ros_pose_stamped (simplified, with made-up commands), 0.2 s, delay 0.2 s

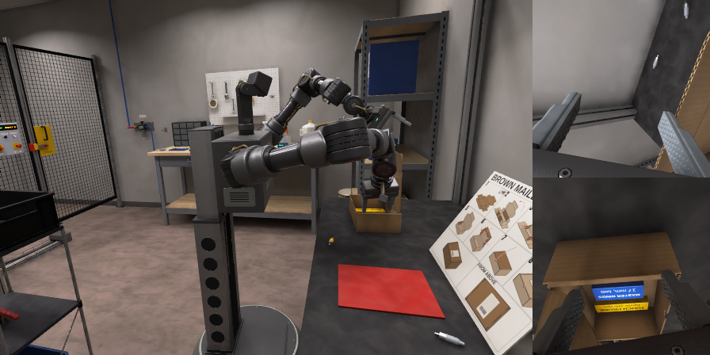R 534 -128 106, 4 47 -88, -99 -7 -8, 78. L 638 2 353, 84 -4 -55, -55 3 -84, 79. Base. Camera 281 -1149 476, -13 96 -24, 99 13 -5
right_pose: {position: {x: 0.5337, y: -0.1284, z: 0.1059}, orientation: {x: -0.717, y: 0.652, z: 0.151, w: 0.194}}
right_gripper: {position: 0.0781}
left_pose: {position: {x: 0.6376, y: 0.0024, z: 0.3526}, orientation: {x: -0.607, y: 0.637, z: -0.342, w: 0.329}}
left_gripper: {position: 0.0793}
base: {forward: 0.0000, left: 0.0000, turn_left: 0.000}

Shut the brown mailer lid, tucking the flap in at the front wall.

right_pose: {position: {x: 0.5322, y: -0.1164, z: 0.0763}, orientation: {x: -0.672, y: 0.700, z: 0.167, w: 0.174}}
left_pose: {position: {x: 0.6670, y: 0.0020, z: 0.3479}, orientation: {x: -0.604, y: 0.631, z: -0.351, w: 0.337}}
